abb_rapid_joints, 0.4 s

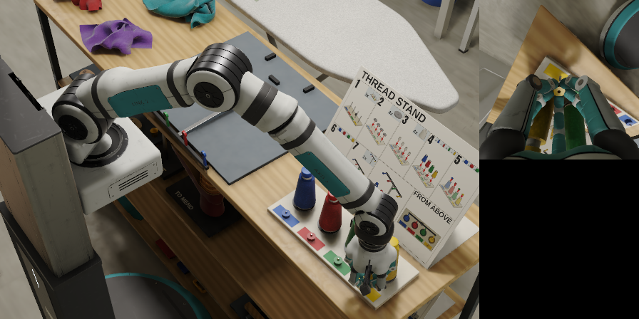R joints 59 53 80 8 45 -139, 413 -536 905, 10 1 -99, 26 96 4, 15, tips 0 -16 146, 15 -5 146, 10 13 146, -9 13 146, -15 -6 146. Torso joints 751. Base. Camera -344 -1069 2259, 41 54 -74, 80 -60 0
MoveAbsJ [58.8,52.6,80.0,7.6,44.9,-138.6], vmax, fine, tool0;
g_MoveTo 15.5;
Set_thumb [0.0,-15.6,145.9];
Set_index [15.0,-5.1,146.3];
Set_middle [9.6,12.6,146.1];
Set_ring [-9.5,12.6,145.8];
Set_little [-15.2,-5.6,146.1];
Set_torso [751.2];
Set_base [0.0,0.0,0.0];

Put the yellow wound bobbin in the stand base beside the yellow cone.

MoveAbsJ [58.8,53.2,79.8,7.7,44.5,-138.7], vmax, fine, tool0;
g_MoveTo 0.3;
Set_thumb [0.0,-11.1,143.7];
Set_index [8.6,-4.0,143.8];
Set_middle [3.3,6.6,142.0];
Set_ring [-4.5,6.5,141.8];
Set_little [-8.0,-1.6,142.1];
